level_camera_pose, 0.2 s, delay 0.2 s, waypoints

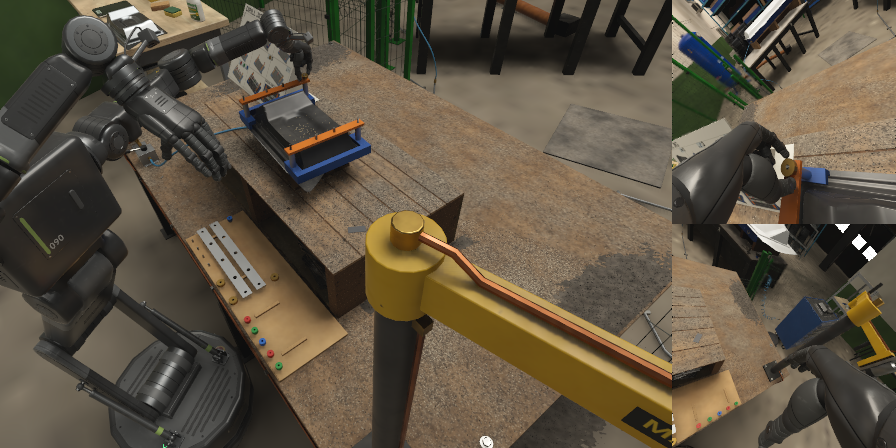R -272 451 595, -1 100 0, 94 0 -33, 96, tips 15 -12 123, 21 106 124, 4 106 125, -13 107 122, -28 104 102. L -147 695 1362, 0 100 0, -45 0 -89, 17, tips 11 -25 125, 19 -68 126, 6 -45 75, -10 -41 66, -22 -40 60. Base. Camera 1090, -4 73 69, 100 5 0
R432613399499600500594500467096t500500500i500500500m500500500r500500500l500500500 L463674591500600500455500411017t500500500i500500500m500500500r500500500l500500500 B500500500

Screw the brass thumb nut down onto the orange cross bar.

R432613399500600500594500467096 L463674591500600500454500411000t504490498i498511498r500500501l500500499
